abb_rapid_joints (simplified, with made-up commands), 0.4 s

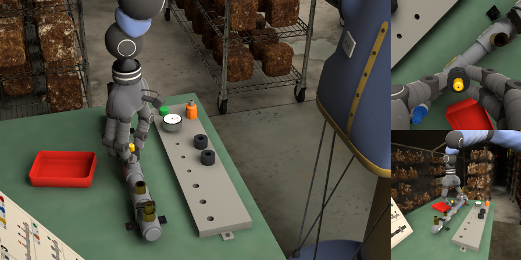R joints 119 16 -112 105 -69 23 133, 706 46 84, 0 1 -100, 69 72 1, 24, tips 0 -23 176, 15 23 177, -15 24 178. Torso joints 570. Camera 832 1075 862, -21 -79 -58, -97 25 1
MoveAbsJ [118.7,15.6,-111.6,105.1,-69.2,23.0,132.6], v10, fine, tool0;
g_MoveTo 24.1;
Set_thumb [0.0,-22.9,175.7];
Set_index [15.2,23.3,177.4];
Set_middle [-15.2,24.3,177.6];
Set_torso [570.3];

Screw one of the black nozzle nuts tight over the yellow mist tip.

MoveAbsJ [118.8,15.6,-111.4,105.0,-69.4,23.3,133.2], v10, fine, tool0;
g_MoveTo 31.5;
Set_thumb [0.0,-27.3,176.1];
Set_index [15.2,27.2,177.9];
Set_middle [-15.2,28.6,178.2];
